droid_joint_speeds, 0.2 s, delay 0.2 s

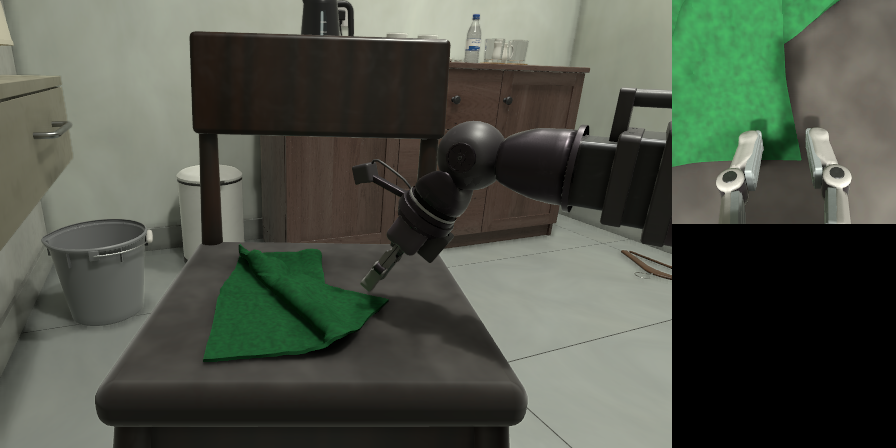R joints -28 12 12 4 -59 -8, 580 293 506, 43 29 -85, 57 -82 0, 28. Torso joints 172. Camera 135 590 755, 84 -44 -32, -46 -89 3

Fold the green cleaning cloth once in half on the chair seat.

[0.06, 0.061, 0.061, 0.19, -0.60, -0.43, 0.61, 0.000]
